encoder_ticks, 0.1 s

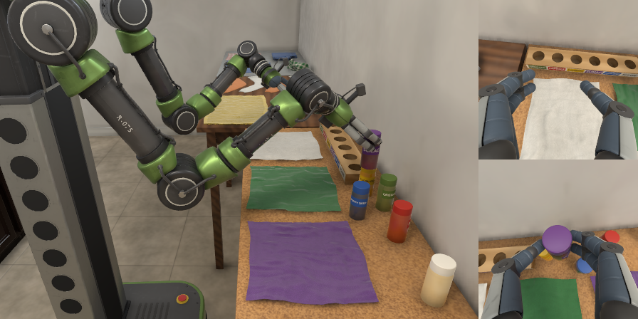R joints -12 22 106 28 -74 92, 717 -64 1013, 76 -6 -64, -7 -100 1, 34, tips 0 -27 145, 12 24 146, -12 25 147. L joints 33 14 113 63 -103 64, 607 370 993, 77 -5 -64, -6 -100 0, 69, tips 0 43 146, 12 -43 146, -12 -43 146. Torso joints 570. Base. Camera 378 -862 1369, 1 89 -45, 100 -3 -2
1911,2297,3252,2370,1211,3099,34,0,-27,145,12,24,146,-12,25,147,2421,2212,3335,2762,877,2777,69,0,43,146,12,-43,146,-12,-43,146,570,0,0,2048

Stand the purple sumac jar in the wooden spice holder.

1835,2330,3199,2312,1257,3145,20,0,-15,141,12,15,144,-12,14,144,2421,2212,3335,2762,877,2777,70,0,44,146,12,-43,147,-12,-43,147,570,0,0,2048
